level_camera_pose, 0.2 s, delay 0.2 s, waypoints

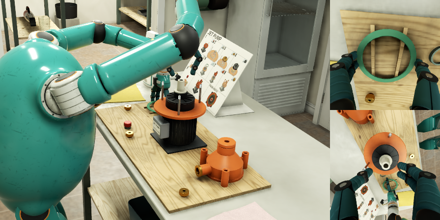R 80 527 1482, 0 100 -1, -99 0 -12, 55, tips 0 -37 145, 12 35 146, -12 35 146. L 14 786 1764, -1 100 2, 44 2 -90, 125, tips 0 75 145, 12 -67 147, -12 -66 147. Base. Camera 813, 2 42 91, 100 -4 0
R520632621500600499401500488055t500500500i500500500m500500500 L504697691499600502544502410125t500500500i500500500m500500500 B500500500

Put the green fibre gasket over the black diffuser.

R526630618500600499419500559056t500499500 L504693691499600502543502410110t500492503i500505501m500505501
